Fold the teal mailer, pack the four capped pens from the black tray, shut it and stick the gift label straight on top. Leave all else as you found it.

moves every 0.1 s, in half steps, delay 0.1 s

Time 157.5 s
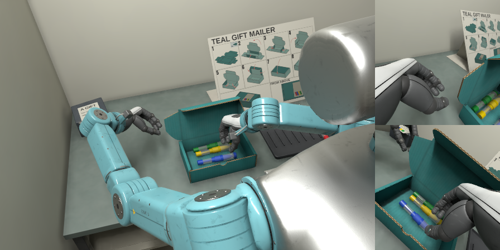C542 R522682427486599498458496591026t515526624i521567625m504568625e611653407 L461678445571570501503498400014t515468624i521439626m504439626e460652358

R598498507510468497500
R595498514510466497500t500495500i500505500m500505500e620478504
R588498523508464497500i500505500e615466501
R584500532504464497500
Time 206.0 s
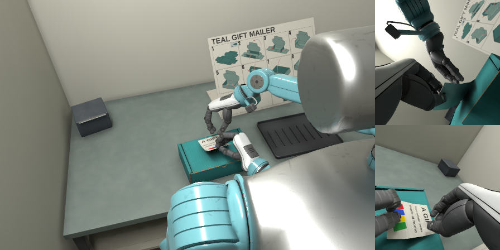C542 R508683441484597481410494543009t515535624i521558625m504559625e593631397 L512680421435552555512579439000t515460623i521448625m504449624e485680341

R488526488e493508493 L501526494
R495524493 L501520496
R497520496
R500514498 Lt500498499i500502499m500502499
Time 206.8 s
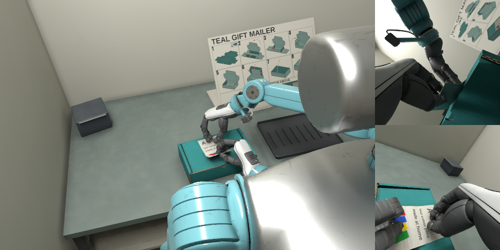C542 R506688439483597482410492543008t515535624i521558625m504557624e592632396 L513684421435553555512579439000t515461624i521447625m504448624e485680340

Lt500503500i500497500m500496500
Lt500509500i500491500m500491500
Lt500510500m500492501
Rm500503503 Lt500510500m500494501
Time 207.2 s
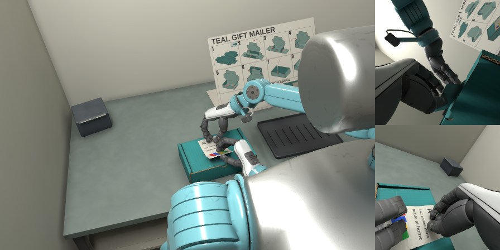C542 R506688439483597482410492543008t515535624i521558625m504557624e592632396 L513684421435553555512579439014t515469623i521440625m504440624e485680340

Lt500507501
Lt499505501i500499500
hold
Rm500504503 Lt499501500
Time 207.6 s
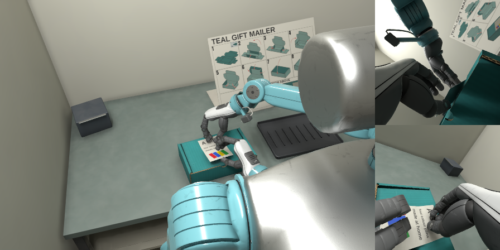C542 R506687440483597482410492543008t515535624i521558625m504557625e592632396 L513684421435553555512579439023t516475624i521437625m504437625e485680340

Lt499500500
Rm499505503 Lt500495500
L500500500t500494500
L499494492
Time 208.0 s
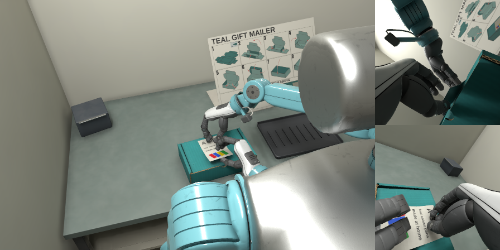C542 R506687439483597482410492543008t515535624i521558625m504557625e592632396 L513684420435553555512579439020t515472624i521437625m504437625e485680340

Rm500506503 L500490484
L497486480
L493484481e495504481
L479478481e490506471
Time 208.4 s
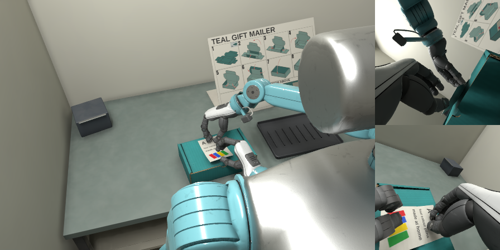C542 R506687439483597482410492543008t515535624i521558625m504557625e592632396 L512681417435553555512579439018t515470624i521437625m504437625e484681337

R502510498m500506503 L463472481t500503500i500496500m501496500
R501498496 L449466482t500509500i500491500m501490500
R504486489m500507503 L437462483t500510500i500490500m500489500
R509484468 L423460487t500508500
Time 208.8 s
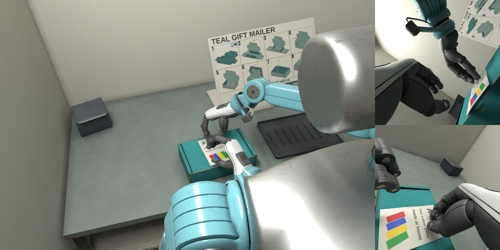C542 R506686438483597481410493543011t515535624i521558625m504562628e594632397 L502675413435553555512578439033t515477624i521429625m504429625e475680332

R515492451m500498499 L410456494
R512508460m500495497 L404456496e415462485
R507520479 L409460498e419458486
R501520494 L441474499e450472491
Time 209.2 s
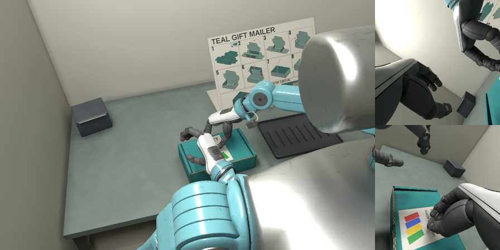C542 R509687431483597481410493543009t515535624i521558625m504559625e602634398 L483666411435553555512578439040t515481624i521426625m504425625e458673328

R500512498m500499500 L480490499e483490496
R502508500
R504506499
R503494495
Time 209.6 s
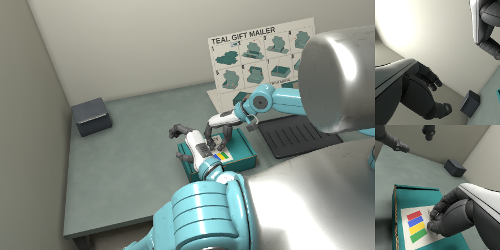C542 R508688431483597481410492543009t515535624i521558625m504558625e602634398 L480664411435553555512579439040t515481624i521426625m504425625e456671327

R504482489
R510482470 L500500500
R513494453e538490508
R510510462
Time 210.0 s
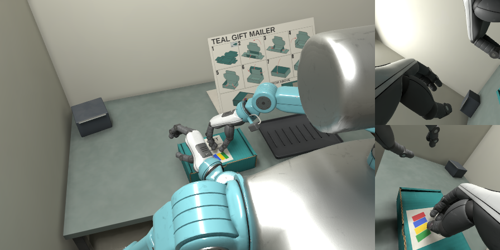C542 R510685425483597481410493543009t515535624i521558625m504558625e608632400 L480664411435553555512579439040t515481624i521426625m504425625e456671327

R505520481
R501520494
R502514500
hold
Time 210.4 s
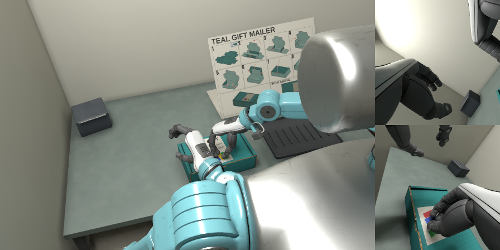C542 R511688423483597481410492543008t515535624i521558625m504558625e609634399 L480664411435553555512579439040t515481624i521426625m504425625e456671327

hold
hold
R504482501t500494500i500506500m500508501
R509454503t500489500i500512500m500514501
R526438510t500485500i500515500m500517500
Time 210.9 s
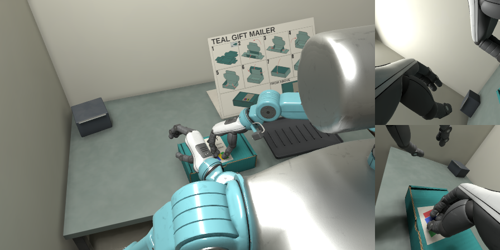C542 R511686423483597481410493543015t515532624i521562625m504562625e610632400 L480664411435553555512579439040t515481624i521426625m504425625e456671327

R549444517i500510500m500510500
R571454526t500494500m500504500
R584462532e573476503
R590464533m500499500
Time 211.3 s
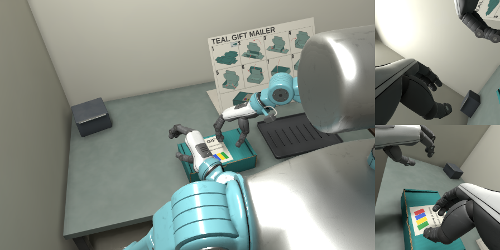C542 R523675427483597481410493543040t515520624i521574625m504575625e623626402 L480664411435553555512579439040t515481624i521426625m504425625e456671327

R592464532
R590464533
R583468530
R553480518
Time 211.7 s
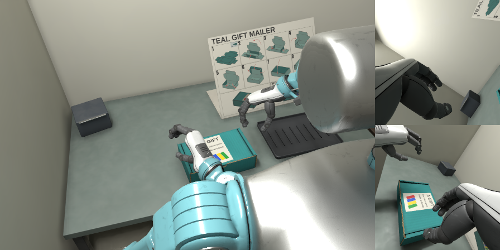C542 R542667434483597481410493543040t515519625i521574625m504574625e637623400 L480664411435553555512579439040t515481624i521426625m504425625e456671327

R519494507
hold
hold
hold
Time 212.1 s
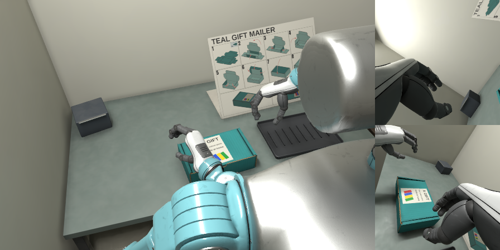C542 R546665436483597481410493543040t515519625i521574625m504574625e639623399 L480664411435553555512579439040t515481624i521426625m504425625e456671327

hold
hold
hold
hold
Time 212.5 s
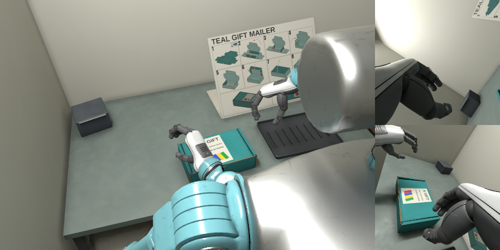C542 R546665436483597481410493543040t515519625i521574625m504574625e639623399 L480664411435553555512579439040t515481624i521426625m504425625e456671327

hold
hold
hold
hold
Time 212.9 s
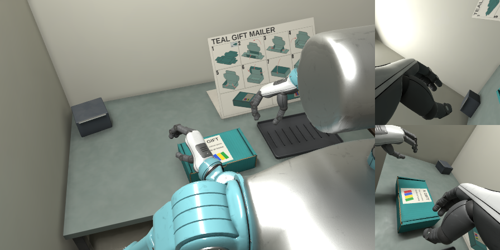C542 R546665436483597481410493543040t515519625i521574625m504574625e639623399 L480664411435553555512579439040t515481624i521426625m504425625e456671327

done
